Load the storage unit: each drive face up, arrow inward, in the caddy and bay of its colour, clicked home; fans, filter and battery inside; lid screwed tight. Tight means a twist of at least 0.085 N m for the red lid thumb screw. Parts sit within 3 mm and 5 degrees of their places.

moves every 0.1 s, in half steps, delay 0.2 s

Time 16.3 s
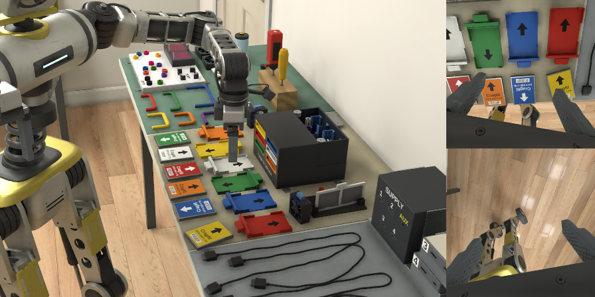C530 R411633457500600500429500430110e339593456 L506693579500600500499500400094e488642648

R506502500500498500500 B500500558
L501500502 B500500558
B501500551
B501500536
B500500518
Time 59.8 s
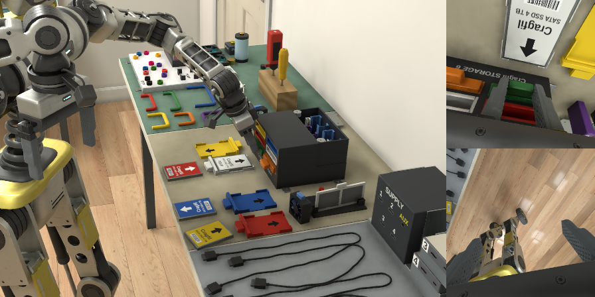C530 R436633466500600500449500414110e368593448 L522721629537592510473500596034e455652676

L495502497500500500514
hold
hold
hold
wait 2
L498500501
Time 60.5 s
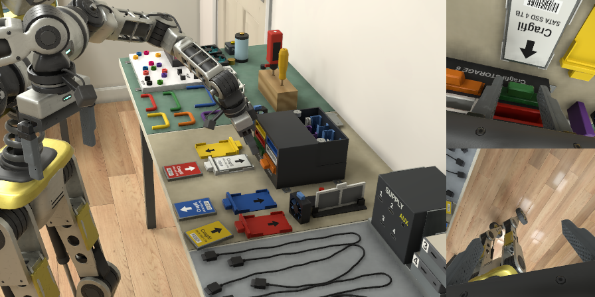C530 R436633466500600500449500414110e368593448 L521721629537592510473500596048e455652676

L482498497
L462494492
L439490484
L421490476
L410496475499500502500
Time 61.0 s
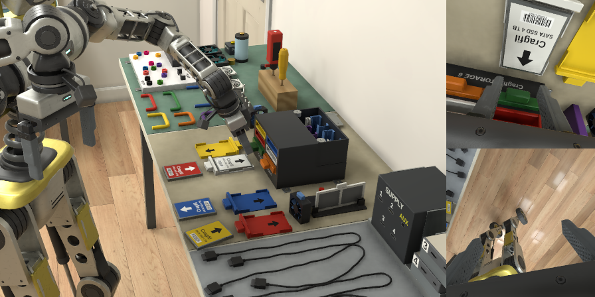C530 R436633466500600500449501414110e368593448 L516720628537592510473500596048e453651677

L408500474499500504500
L412508475500500506500
L423518478498500507500
L455530488
L486536496
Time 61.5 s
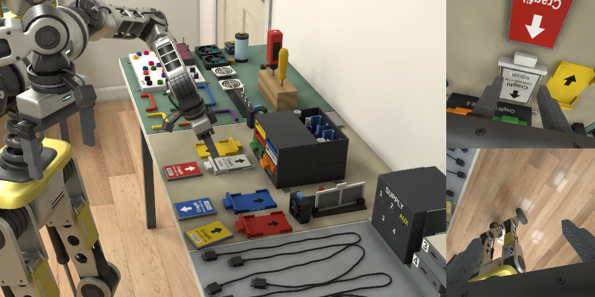C530 R436633466500600500449501414110e368593448 L492720621534593509473500596048e448650681

L500526500
hold
hold
hold
hold
hold
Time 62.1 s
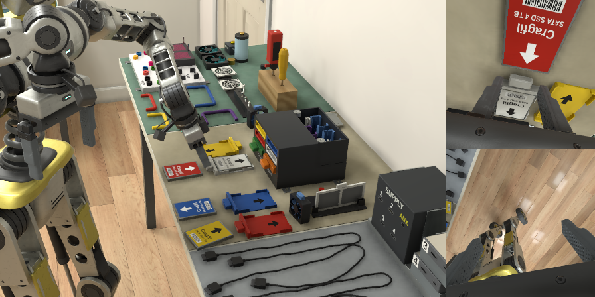C530 R436633466500600500449500414110e368593448 L488726620533594509473500596048e447653680

L502498499
hold
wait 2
L504512501
L507522504502500501500
L507526504
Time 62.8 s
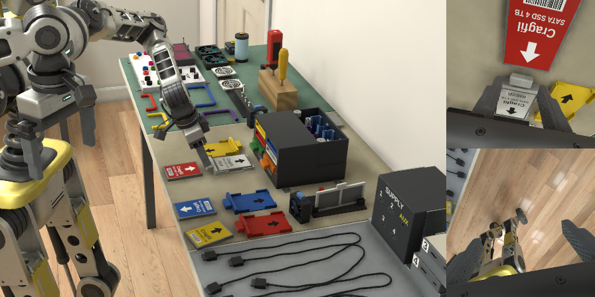C530 R436633466500600500449501414110e368593448 L489726620533594509473501596048e447653680

L507522502500500500500
L504516501
L502510501
hold
hold
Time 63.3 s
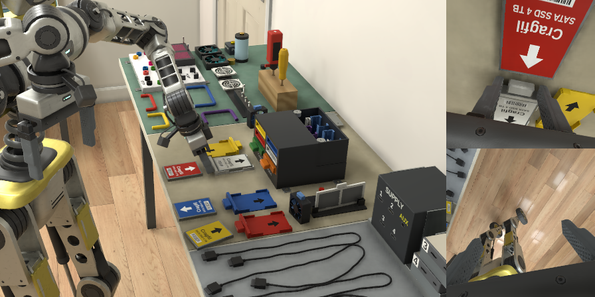C530 R436633466500600500449501414110e368593448 L490731620533594509473500596048e448656679

L500500500500500500475
hold
hold
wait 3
L500482500
L498462494
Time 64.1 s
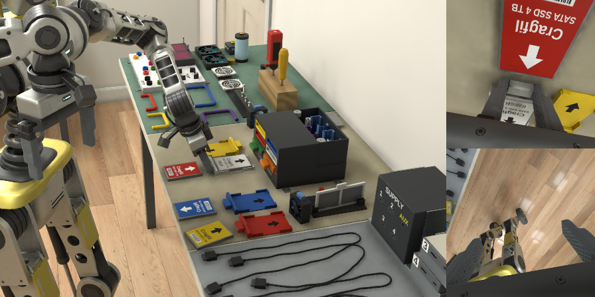C530 R436633466500600500449501414110e368593448 L491732620533594509473500596034e448656679

L489454468e516496491
L479454439
L489456422
L510458418
L539462431
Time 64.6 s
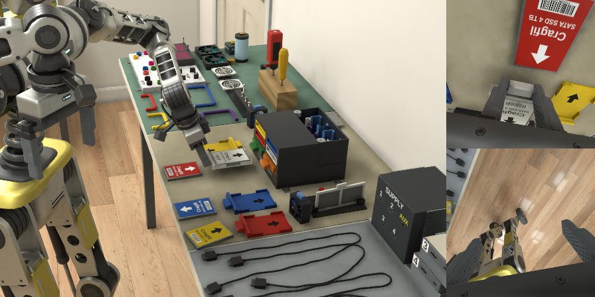C530 R436633466500600500449500414110e368593448 L488723614533594509473500596034e451656676

L559468450
L558480478
L548492499
L526498505
hold
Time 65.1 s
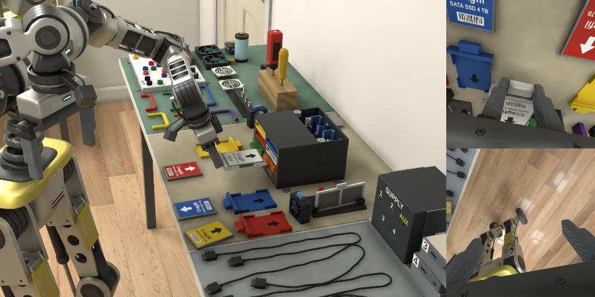C530 R436633466500600500449500414110e368593448 L498714598532594510473499596034e462662663

hold
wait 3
L498500501
L498502501
hold
hold
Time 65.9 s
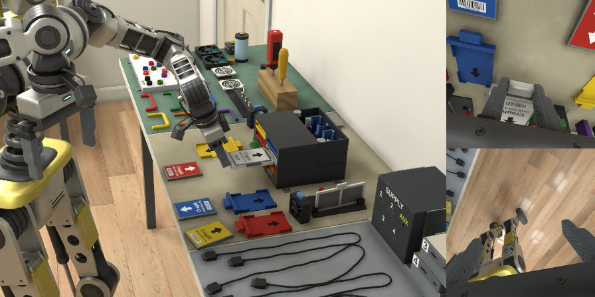C530 R436633466500600500449501414110e368593448 L501714599533594509473500596034e462662663

hold
L505498503
L511496503
L518496505
L522498506
L536500511
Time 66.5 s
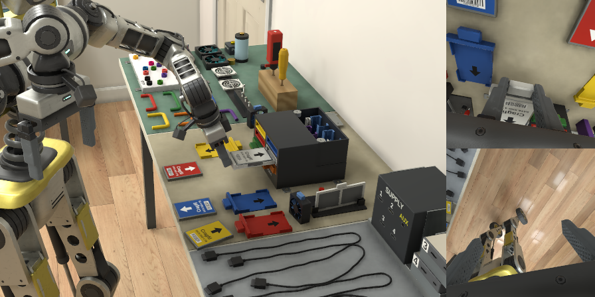C530 R436633466500600500449501414110e368593448 L503714600533594509473500596034e462661663

L554500514499500498500
L570500520
L578500520
L572498519
L561498516
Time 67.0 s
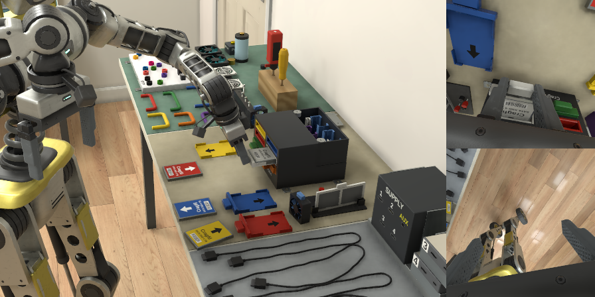C530 R436633466500600500449501414110e368593448 L517714604533594509473500596034e464660662

L545498512
L529500508
L524500506
L529498508
L532498510
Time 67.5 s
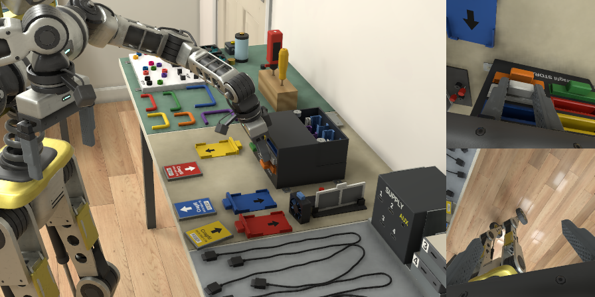C530 R436633466500600500449501414110e368593448 L528714607532594509473500596034e467659659

hold
hold
L521498507
L512498505
L505498503
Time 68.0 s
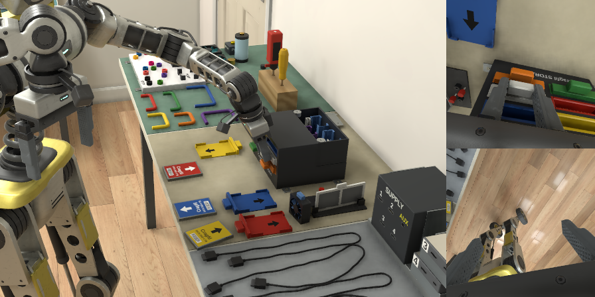C530 R435633466501600500449501414110e368593448 L528714607530595509474499596034e468659658

L498498501e498494509
L496498499
hold
hold
L496498499500500500514
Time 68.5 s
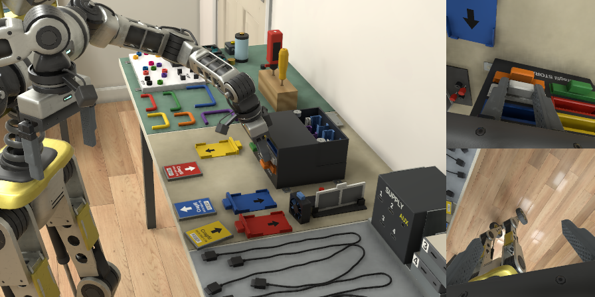C530 R436633466500600500449500414110e368593448 L528714607533594509473500596034e467658660

hold
hold
hold
L496502501
L480498495
L461494488500498500503
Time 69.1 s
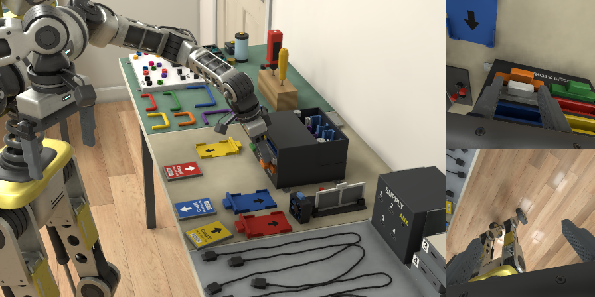C530 R436633466500600500449500414110e368593448 L528714607533594509473500596048e467658660

L441494473499498502500
L424498459498500509507
L422506445496500516500
L426512435495498518506
L427516433495498520500
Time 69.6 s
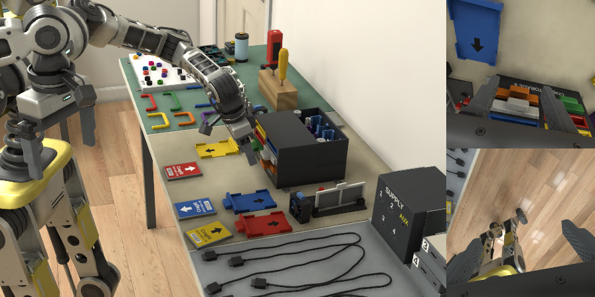C530 R436633466500600500449501414110e368593448 L516713601530595508473500596058e466659661

L427516433495500520507
L430514434495500520500
L430516434493498521505
L433524438493498519500
L441532444495498518500
